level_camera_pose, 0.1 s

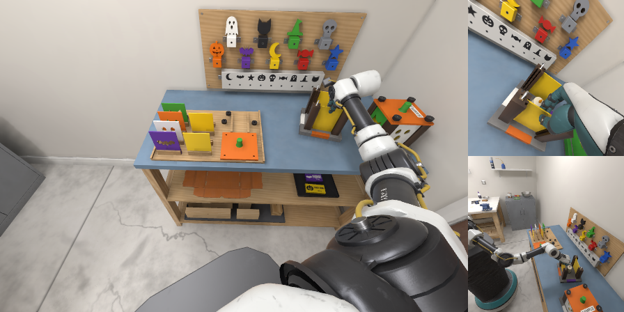R 420 495 666, -1 100 9, 27 -9 96, 3, tips 15 37 123, 23 55 126, 7 55 124, -10 40 59, -21 38 54. Base. Head -29 49. Camera 641, 1 78 63, 100 -1 0
R605624417499600509527491596003t500500500i500500500m500500500r500500500l500500500 B500500500 E500500

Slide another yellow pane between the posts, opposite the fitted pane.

R605624416499600509527491596026t500488501i500514499m500514501r500501503l500500503 E500499
